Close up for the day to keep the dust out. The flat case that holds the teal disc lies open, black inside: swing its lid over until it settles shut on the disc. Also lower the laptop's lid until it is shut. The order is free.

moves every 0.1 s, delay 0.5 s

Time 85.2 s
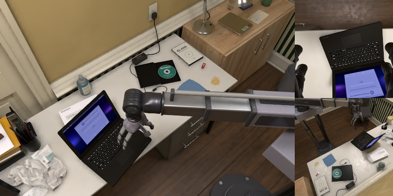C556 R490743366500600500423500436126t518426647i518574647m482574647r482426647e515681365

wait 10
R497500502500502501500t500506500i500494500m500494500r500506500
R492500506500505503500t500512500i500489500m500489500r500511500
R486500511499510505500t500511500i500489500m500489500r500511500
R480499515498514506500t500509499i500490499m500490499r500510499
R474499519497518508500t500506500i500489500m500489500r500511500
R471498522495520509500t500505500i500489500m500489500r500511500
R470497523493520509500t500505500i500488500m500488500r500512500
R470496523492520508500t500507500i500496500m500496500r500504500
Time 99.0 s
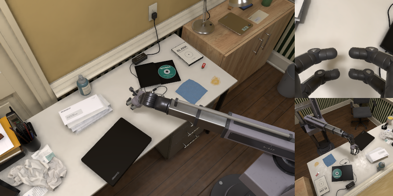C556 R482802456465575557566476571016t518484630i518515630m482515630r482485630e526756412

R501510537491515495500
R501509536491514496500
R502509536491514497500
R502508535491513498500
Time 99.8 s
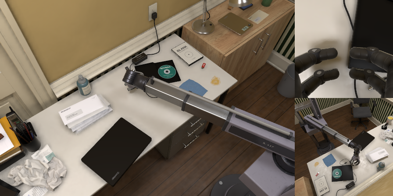C556 R484809490509586550587469537016t518484631i518516630m482516630r482485630e501756447

hold
hold
R500500500500500500500
hold
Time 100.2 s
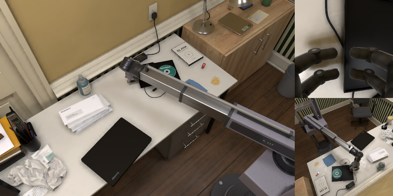C556 R485812503518591538592471525016t518484631i518516630m482516630r482485630e495756466

R500502500
R500507500e499508500
R500513500e499513500
R500516500e499515500
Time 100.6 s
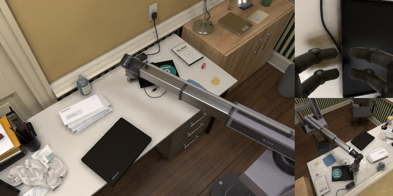C556 R486813505519592535593471523016t518484631i518516630m482516630r482485630e495756470

R500511500e499511500
hold
hold
Rr500498502
hold
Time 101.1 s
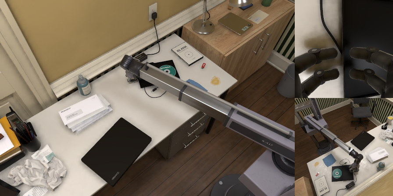C556 R486816505519592535593471523016t518484631i518516630m482516630r482485630e495759470

Rr500497503
R501501500499501498500t500501500r500498502
R501503501496502497500t500503499i500496499m500496499r500501500
R501503501495501497500t500504498i500495498m500495498r500503499
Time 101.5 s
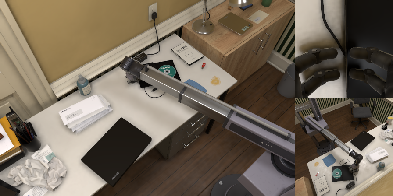C556 R486818505519592535593472523016t518484631i518516630m482516630r482486629e495762470

Ri500495498m500495498
Rt500502499
Ri500498499m500497499r500501502
Rt500501500r500502502
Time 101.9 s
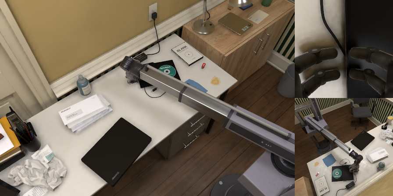C556 R486819505519593532594473522015t518485631i518516630m482515630r482486629e495762471

Rt500501500i500499500m500497500
Rt500501500i500499500
R503500501t500501500i500499500m500497500
Rt500501500i500498500r500502503
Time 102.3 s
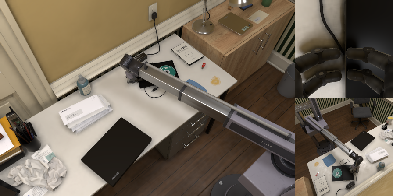C556 R485819505520594528594474523007t518488629i518511628m482512629r482489626e494762474

Rt500501500m500498500
Rt500501500m500498500
Rt500502500i500499500m500498500r500501503
Ri500499500m500498500r500501503
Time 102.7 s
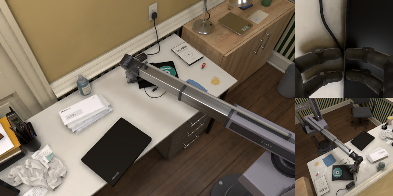C556 R485819505519594527594474523004t518489629i518510628m482510628r482490626e494762474

Ri500499500m500497500r500501503
Rt500501500i500499500r500502502
Ri500499500
Rt500501500i500499500r500502502
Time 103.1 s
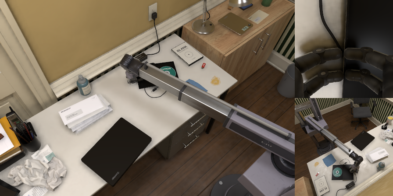C556 R485819505519594527594474523001t518491629i518508628m482509628r482492626e494762474

hold
hold
hold
hold
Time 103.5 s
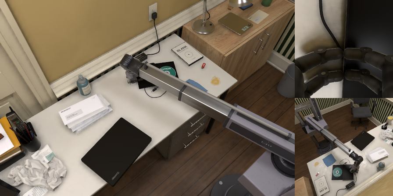C556 R485819505520594527594474523000t518492629i518507628m482508628r482492626e494762474

hold
hold
hold
hold
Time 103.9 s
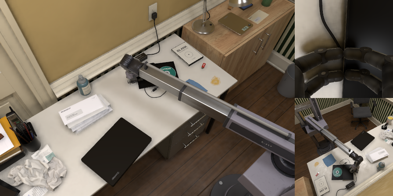C556 R485819505520594527594474523000t518493629i518507628m482508628r482492626e494762474

hold
hold
hold
hold
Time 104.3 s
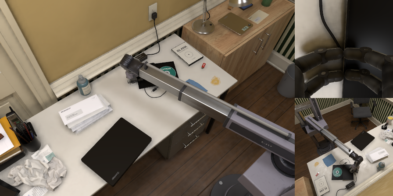C556 R485819505520594527594474523000t518493629i518507628m482508628r482492626e494762474

hold
hold
hold
hold
